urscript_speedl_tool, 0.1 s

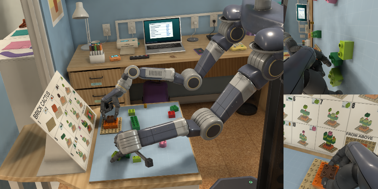R -203 716 1199, 1 82 -57, -100 -1 -2, 16, tips 15 25 124, 15 66 125, 6 45 63, -10 43 56, -22 42 51. L -153 744 961, -60 75 27, -41 0 -91, 40, tips 15 -9 124, 15 -84 125, 6 -44 74, -10 -40 66, -21 -39 59. Base. Camera 1606, -4 45 89, 100 8 0

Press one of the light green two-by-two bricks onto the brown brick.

speedl(in_tool([0.000, 0.000, 0.000, 0.00, 0.00, 0.00]), a=5) # right
rq_move(254) # right
set_thumb([0.000, 0.000, 0.000]) # right
set_index([0.000, 0.000, 0.000]) # right
set_middle([0.000, 0.000, 0.000]) # right
set_ring([0.000, 0.000, 0.000]) # right
set_little([0.000, 0.000, 0.000]) # right
speedl(in_tool([0.000, 0.000, 0.000, 0.00, 0.00, 0.00]), a=5) # left
rq_move(164) # left
set_thumb([0.000, -0.011, 0.000]) # left
set_index([0.000, 0.018, 0.000]) # left
set_middle([0.000, 0.000, 0.000]) # left
set_ring([0.000, 0.000, 0.000]) # left
set_little([0.000, 0.000, 0.000]) # left
set_base([0.000, 0.000, 0.00])
